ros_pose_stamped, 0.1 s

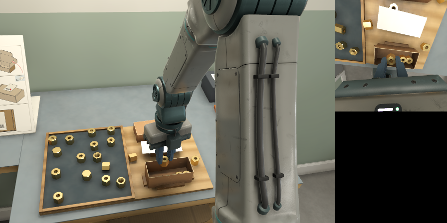R 469 -9 892, 1 0 -100, 20 -98 0, 21. Base. Camera -36 171 1509, 72 -25 -65, -25 -96 9
pose: {position: {x: 0.4693, y: -0.0089, z: 0.8918}, orientation: {x: 0.995, y: 0.099, z: 0.003, w: 0.002}}
gripper: {position: 0.0212}
base: {forward: 0.0000, left: 0.0000, turn_left: 0.000}

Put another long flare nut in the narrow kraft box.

pose: {position: {x: 0.4578, y: 0.0054, z: 0.8928}, orientation: {x: 1.000, y: 0.023, z: -0.001, w: 0.000}}
gripper: {position: 0.0124}
base: {forward: 0.0001, left: 0.0000, turn_left: 0.000}
